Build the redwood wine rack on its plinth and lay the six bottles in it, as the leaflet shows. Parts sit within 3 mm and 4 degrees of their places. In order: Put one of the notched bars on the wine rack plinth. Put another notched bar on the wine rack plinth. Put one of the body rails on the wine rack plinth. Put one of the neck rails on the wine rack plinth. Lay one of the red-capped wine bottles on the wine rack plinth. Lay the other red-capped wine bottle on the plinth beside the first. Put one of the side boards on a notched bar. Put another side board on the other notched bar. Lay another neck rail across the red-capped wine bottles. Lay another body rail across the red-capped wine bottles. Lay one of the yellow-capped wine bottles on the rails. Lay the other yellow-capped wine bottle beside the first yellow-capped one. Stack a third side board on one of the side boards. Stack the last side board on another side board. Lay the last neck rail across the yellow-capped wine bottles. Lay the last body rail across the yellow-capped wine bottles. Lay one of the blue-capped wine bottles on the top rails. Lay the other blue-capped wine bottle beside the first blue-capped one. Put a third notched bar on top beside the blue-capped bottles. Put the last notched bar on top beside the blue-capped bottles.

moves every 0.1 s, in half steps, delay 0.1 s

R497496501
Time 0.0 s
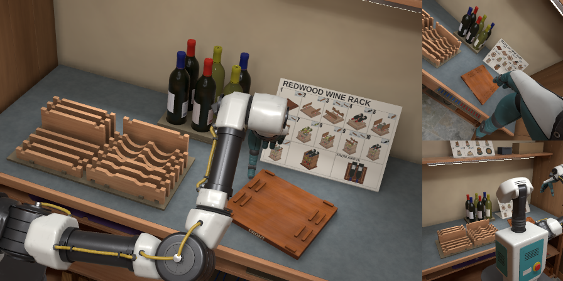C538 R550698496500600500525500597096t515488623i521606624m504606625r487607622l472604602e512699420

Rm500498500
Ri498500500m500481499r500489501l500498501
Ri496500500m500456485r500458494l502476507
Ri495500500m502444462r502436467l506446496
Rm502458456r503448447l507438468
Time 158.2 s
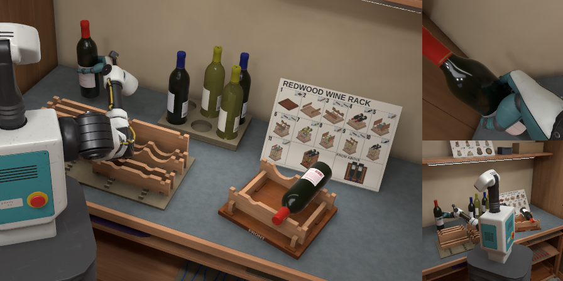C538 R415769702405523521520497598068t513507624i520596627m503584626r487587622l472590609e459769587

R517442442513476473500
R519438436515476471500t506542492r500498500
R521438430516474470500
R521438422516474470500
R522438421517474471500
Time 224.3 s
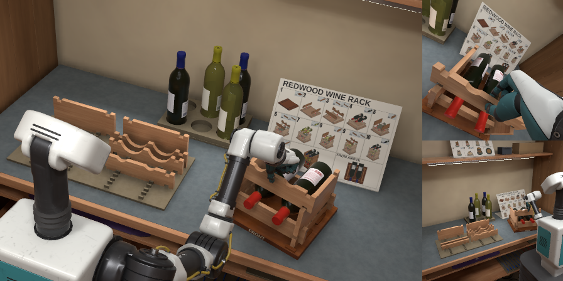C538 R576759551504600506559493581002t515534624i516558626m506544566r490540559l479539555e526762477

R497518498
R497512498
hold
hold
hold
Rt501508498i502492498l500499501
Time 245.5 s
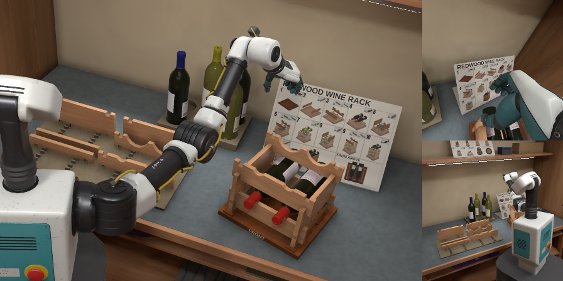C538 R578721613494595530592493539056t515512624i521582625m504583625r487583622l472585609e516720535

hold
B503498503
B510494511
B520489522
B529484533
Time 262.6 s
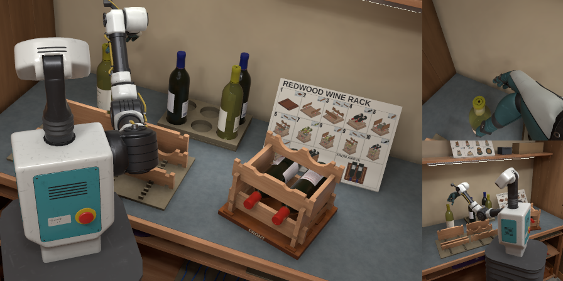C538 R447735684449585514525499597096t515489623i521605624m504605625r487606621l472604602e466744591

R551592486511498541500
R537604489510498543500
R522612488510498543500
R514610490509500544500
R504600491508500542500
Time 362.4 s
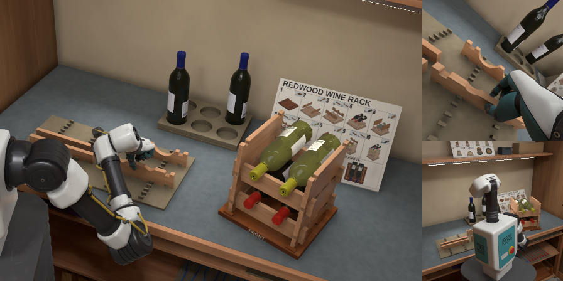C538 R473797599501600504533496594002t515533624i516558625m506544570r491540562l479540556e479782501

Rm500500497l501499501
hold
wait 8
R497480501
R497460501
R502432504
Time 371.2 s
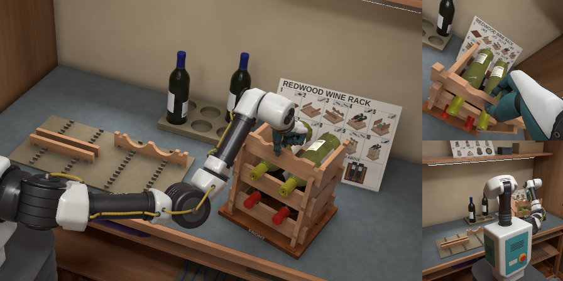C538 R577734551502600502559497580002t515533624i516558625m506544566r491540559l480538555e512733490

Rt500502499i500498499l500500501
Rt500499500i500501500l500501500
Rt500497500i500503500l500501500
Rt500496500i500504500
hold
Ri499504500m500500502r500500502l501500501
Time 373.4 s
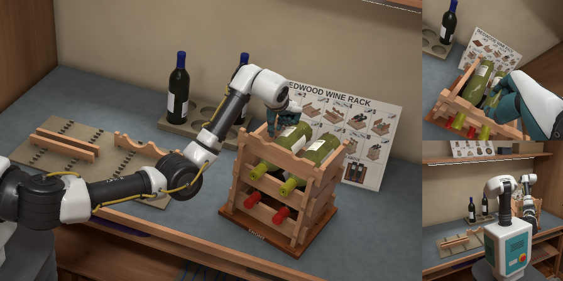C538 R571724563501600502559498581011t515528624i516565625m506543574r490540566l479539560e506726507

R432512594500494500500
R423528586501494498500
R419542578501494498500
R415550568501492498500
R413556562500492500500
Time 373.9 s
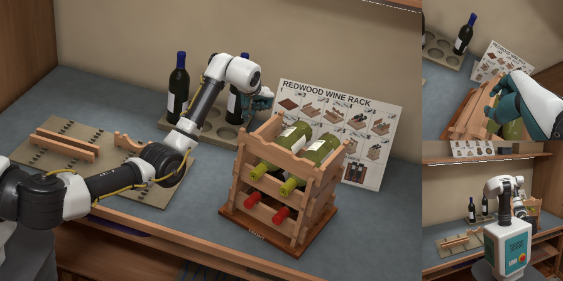C538 R554730585502600502555497584011t515528624i516565625m506543574r490540566l479539560e495729520

R413560557500492500500
R413564555500492500500
R412566552500492500500
R412568549500492500500
R412566549501492498500
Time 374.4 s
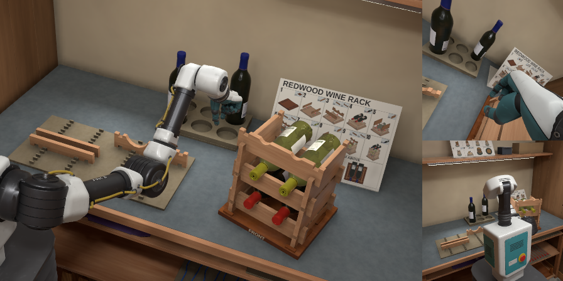C538 R534746598502600502549498587011t515528624i516565625m506543574r490540566l479539560e485744525

R413566547501492498500
R410568548502492501500
R411568546502492501500
R411568546502490501500
R411566546501490498500
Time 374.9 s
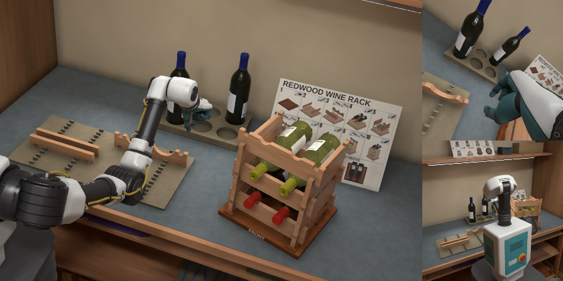C538 R514763610502600503543497590011t515528624i516565625m506543574r490540566l479539560e471756528

R411568546501492498500
R411568546503492499500
R415566544502492501500
R416564542502492501500
R427554537502492501500
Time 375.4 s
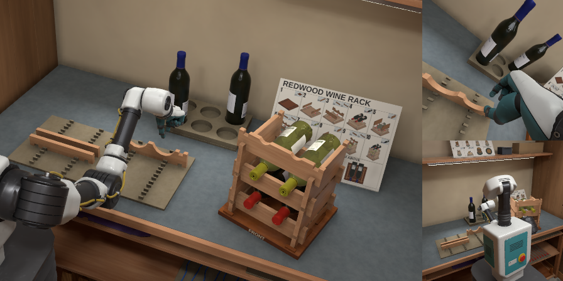C538 R493779621502600504537496593011t515528624i516565625m506543574r490540566l479539560e455763530

R439544529503494499500
R461526519
R477512509
R494500501500498500500
hold
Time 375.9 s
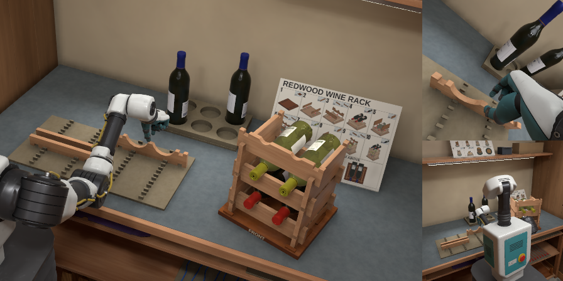C538 R483788627502600505534495594011t515528624i516565625m506543574r490540566l479539560e447764531

hold
R498506499
R498518499
R498530496
R498532496
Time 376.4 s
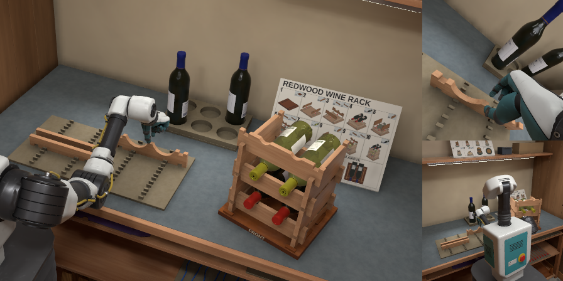C538 R483790627501600505533495594011t515528624i516565625m506543574r490540566l479539560e447764531

R498532499
R498526499
R498516499
hold
hold
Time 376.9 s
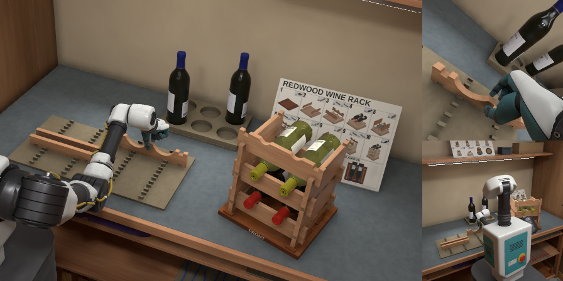C538 R483797627501600505533495594011t515528624i516565625m506543574r490540566l479539560e447767529

hold
Rt500504500i500496500
hold
Ri500496500
Rt500503500i500496500
Rt499503500i500496500
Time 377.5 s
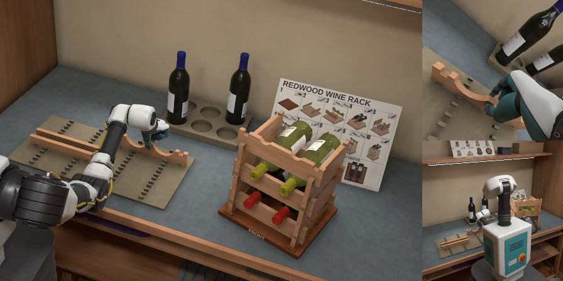C538 R483797627501600505533495594005t515532624i516561625m506543574r490540566l479539560e447767529

Ri500495500
Rt500501500i500498500
Rt501505499i501494498m500500498r500500499l500501499
Rt501509497i501491496m500500497r500500497l501500497
Rm500500497l501501497
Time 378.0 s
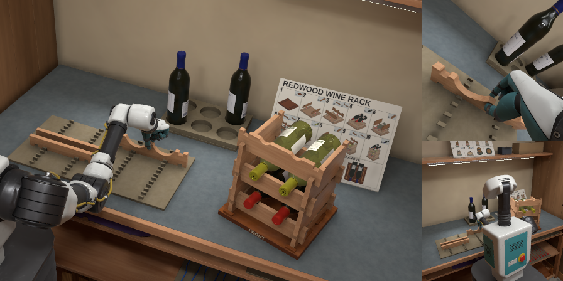C538 R483797627501600505533495594003t515533624i516558626m507543573r490540565l478539559e447767529

Rt501511497i502490497m500500497r500500497
Rm500500497r500500497l501501497
Rm500500497
Rm500500497r500500497l500500498
Rm500500497r500500497l500500498
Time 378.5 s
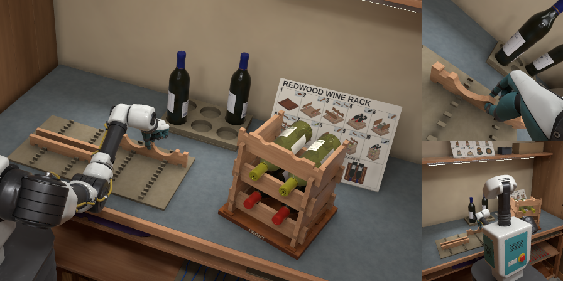C538 R483797627501600505533495594002t515534624i516558626m507544569r490540561l479540555e447767529

Rl501499501
hold
Rm500500499
hold
hold
Rl501499501
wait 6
R498496499
hold
hold
R498476499
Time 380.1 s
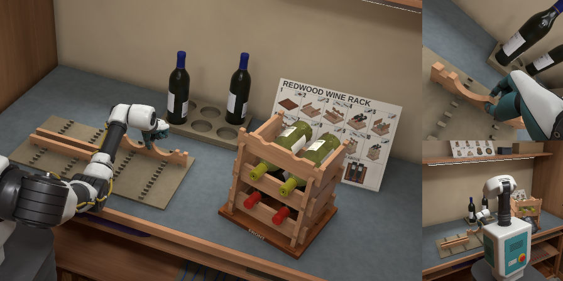C538 R483797627501600505533495594002t515534624i516558626m507544566r490540559l480538556e447767529

R499454497
R509424494
R520406485500502500500
R537390477
R549386470500502500500
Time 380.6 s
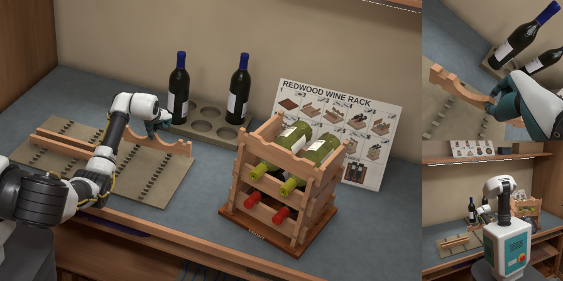C538 R486783625501600505533495594002t515534624i516558626m507544566r490540559l480538556e448764531

R558386467500502500500
R563390463
R566394463500504500500
R568396459
R571398459500504500500
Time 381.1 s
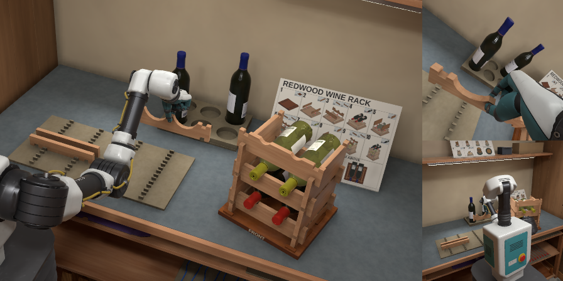C538 R501758618501600505535495593002t515534624i516558626m507544566r490540559l480538556e460755533

R572398457
R572402457500504500500
R573404455500504500500
R576408452500504500500
R578408452500504500500
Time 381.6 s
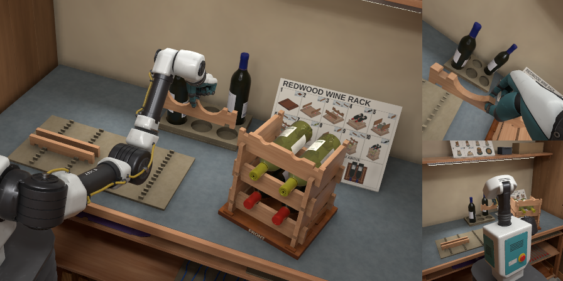C538 R519736608501600505538495592002t515534624i516558626m507544566r490540559l480538556e474741533

R578414452500504500500
R577418450501504498500
R566432455499504497500
R551448464499504497500
R528468480
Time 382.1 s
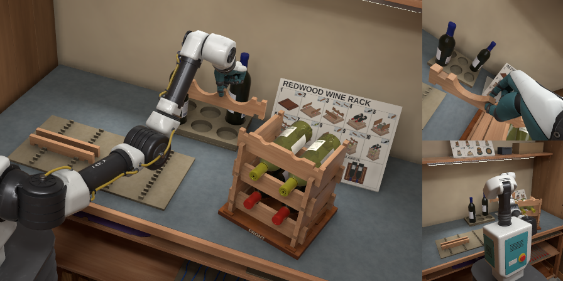C538 R537718597502600505541495591002t515534624i516558626m507544566r490540559l480538556e485724531

R510484492500502500500
hold
R497496498
hold
B502499499
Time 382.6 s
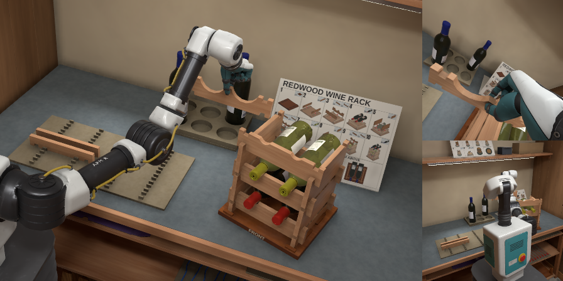C538 R540716596502600505542495591002t515534624i516558626m507544566r490540559l480538556e486720530

B508495496
B517490491
B527484487
B534480484
B539476481
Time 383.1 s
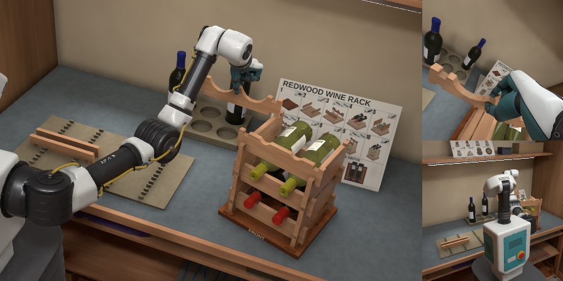C538 R549715597502600505544495589002t515534624i516558626m507544566r490540559l480538556e493720533

B542475479
B543474479
B540476480
B536478482
B530482485
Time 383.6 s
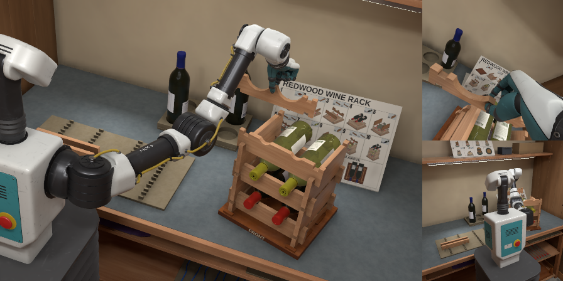C538 R577716604502600504551495586002t515534624i516558626m507544566r490540559l480538556e514720543

B523487489
B514493493
hold
hold
hold
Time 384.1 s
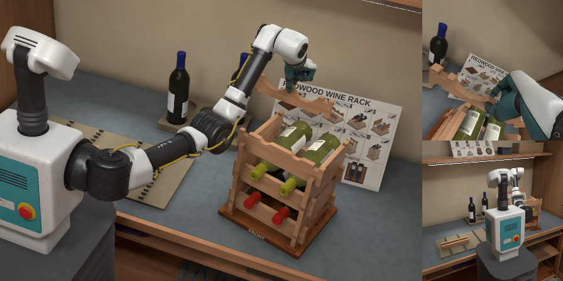C538 R587716606502600504553495584002t515534624i516558626m507544566r490540559l480538556e525720547

hold
hold
hold
hold
hold
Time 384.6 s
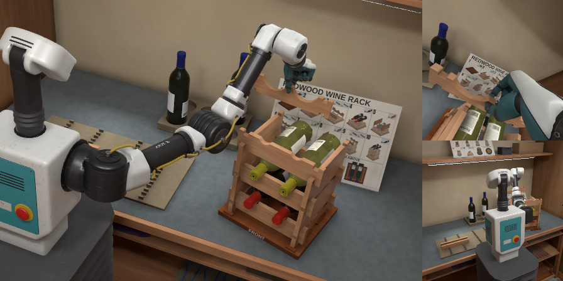C538 R587716606502600504553495585002t515534624i516558626m507544566r490540559l480538556e525720547

hold
hold
hold
R507500490500502500500
R519502479
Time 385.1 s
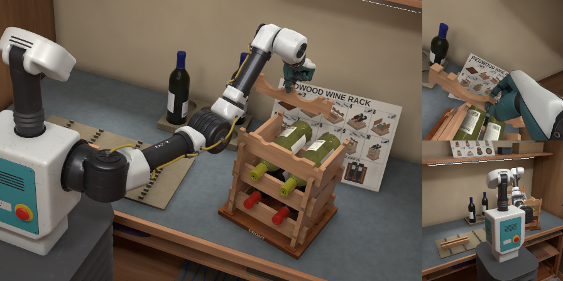C538 R586716605502600504553495584002t515534624i516558626m507544566r490540559l480538556e525720547

R535508463500506500500
R545512455500508500500
R556516446500510500500
R560516444501510498500
R555516448501510498500
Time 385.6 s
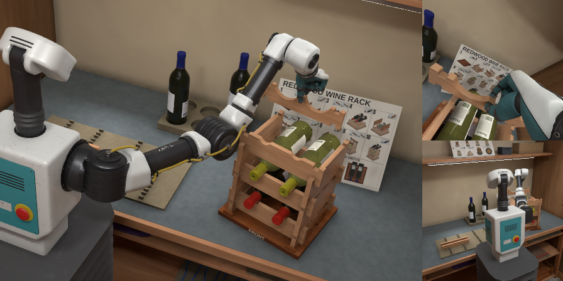C538 R597719596502600504558495581002t515534624i516558626m507544566r490540559l480538556e529721542

R542514459
R521508476500504500500
hold
R497496498
hold
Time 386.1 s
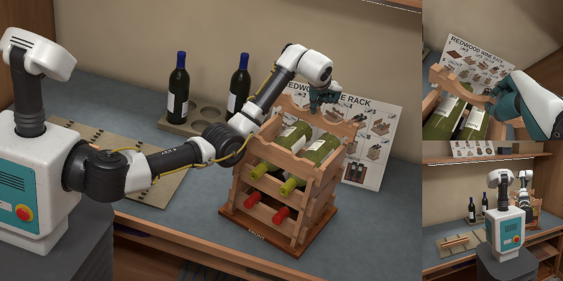C538 R605722590503600504561495579002t515534624i516558626m507544566r490540559l480538556e533721537

hold
R497506498
R496518499
R496526499
R497524498
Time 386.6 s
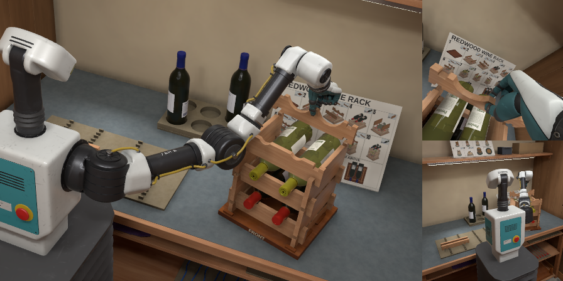C538 R605725590503600504561495579002t515534624i516558626m507544566r490540559l480538556e534723536

R497518498
R497516498
R497514498
R497516498
R497516498
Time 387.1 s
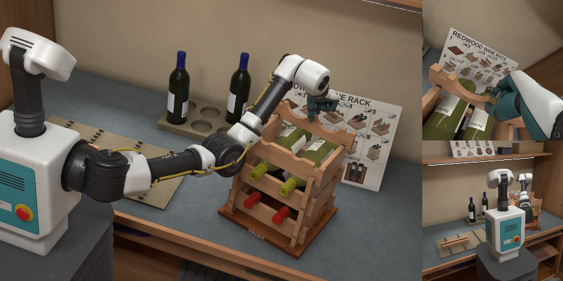C538 R605730590503600504561495579002t515534624i516558626m507544566r490540559l480538556e534728534

R496518499
R497512498
hold
hold
hold
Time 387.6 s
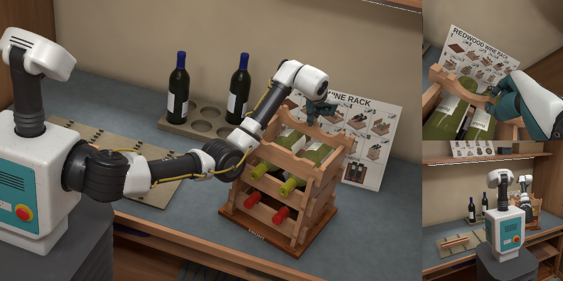C538 R605734590503600504561495579002t515534624i516558626m507544566r490540559l480538556e534731533

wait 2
Rt501505499i501495499l500500501
Rt499500500i500499500l500500501
Rt500498500i500502500l501500500
R496498499t500496500i499504500l501500500
Rt500494500i499507500m500500502r500500502l500500501
Ri499506500
Rt500498500m500500502r500501504
Ri499501500m500500502r500500504l500500501
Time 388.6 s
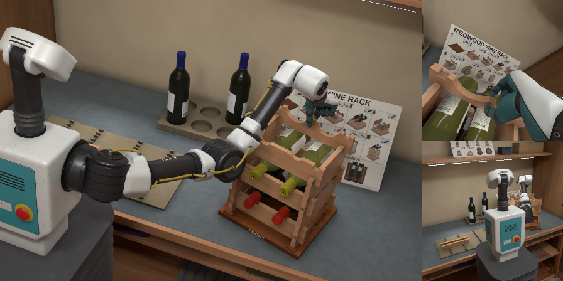C538 R605734590503600504561495579011t515528624i516565626m507544567r491540560l479538557e534731533

Rt500501500m500500502r500500504l500500501
Rm500500502
Rm500500502r499500502l500501501
Ri500499499m500500502
Rm499500502l500501501
R497490498m499500502r500500501l500500501
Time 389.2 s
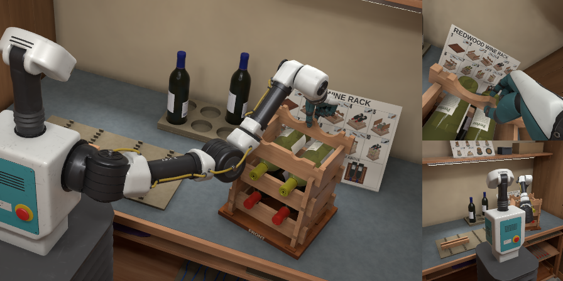C538 R605734590503600504561495579011t515528624i515566625m507543571r490540565l479539558e534731533

R497470498m500500502
R497446498m500500502
R494428498m500500502
R494428498
R494450498
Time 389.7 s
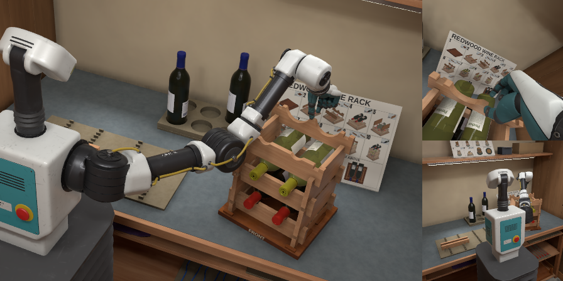C538 R605724590503600504561495579011t515528624i515566625m506543574r490540566l478539559e534725535

R497476498
hold
hold
hold
Rt500499500i500502501m500500501
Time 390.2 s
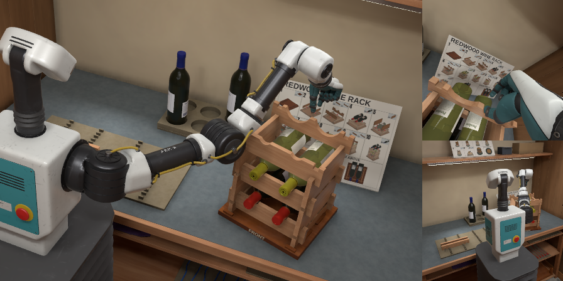C538 R605720590503600504561495579011t515528624i515566625m506543574r490540566l478539559e533719537

Rt500491502i500512503m500499510r500499505l501500501
Rt500476502i500525502m498512533r499501524l502498514
Rt500467499i502530499m497542547r498527550l499510538
Rt500469497i502525497m497555540r496557550l493541547
Ri506517496m500550518r499559530l491562530
Rm501528503r499543506l494554506
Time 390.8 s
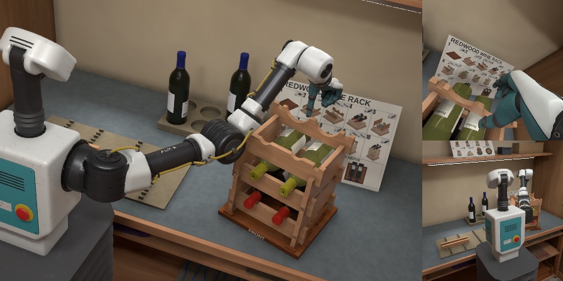C538 R605720590503600504561495579075t515497625i516597626m503577622r488562616l478548598e533719537

Rm501513499r501517498l498530493
Rr500509498l501511494
hold
hold
R494496501t500502501i500501500m500499500r500498500l500501500
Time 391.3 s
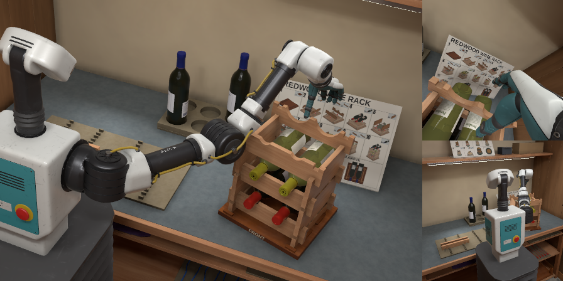C538 R605720590503600504561495579096t515488623i521602625m504606625r487606621l472603602e533719537

R486498507502500501500t500506501i500498500m500495500r500494500l500497502
R472500517505502503500
R453506531508502506500i500498500m500495500r500496500
R437510544511504509500t500503501m499500500l500498501
R422516558513504513500t500507502i500497501m500499500
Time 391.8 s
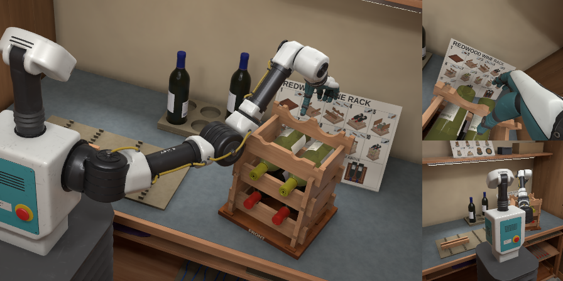C538 R601721593501600507562494578092t515493624i521599626m504601625r488601621l472601604e532723538

R412518566516504516500t500500501i500499500
R409524571518504519500t500503501i500498500m500498500
R410526570520504521500t500505501i500497500m500497500
R412530571520504523500i500497501m500497500
R413534569521502526500t500495498i500503499m500499500l500501500
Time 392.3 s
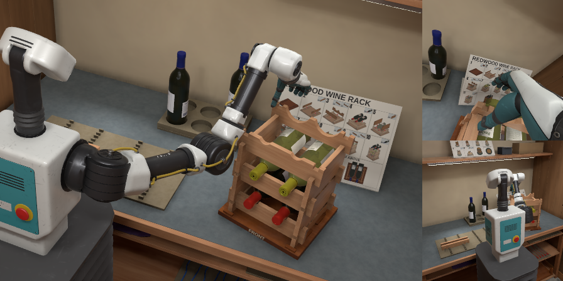C538 R581727609488597520566493575084t515499626i521597626m504599625r488600621l472600604e526735542

R414540570523502527500i500504499m500501500l500499500
R416544571524502528500l500499501
R419548571525502531500
R423550568525500531500
R424556567526500532500
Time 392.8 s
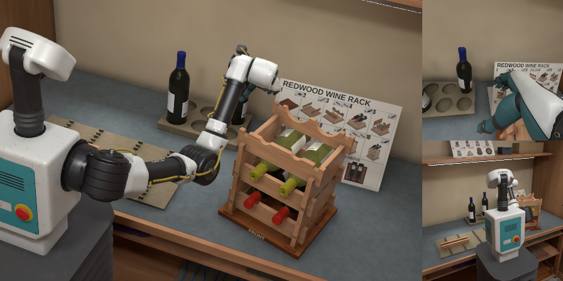C538 R560737627468587537569494572090t515494624i521599625m504599625r488600621l472600605e519748544

R424560567526500532500
R422564566528500533500
R422564566529500532500
R424568562528500531500
R426570563528500531500
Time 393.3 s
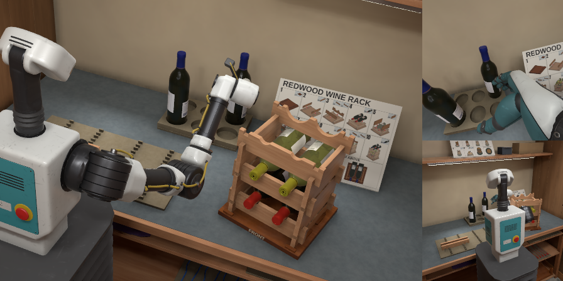C538 R542751643447566554570498572090t515494624i521599625m504599625r488600621l472599605e509761543

R426572563528500531500
R427574562528500531500
R428572560528500531500
R434570555527502528500
R443558546523502523500
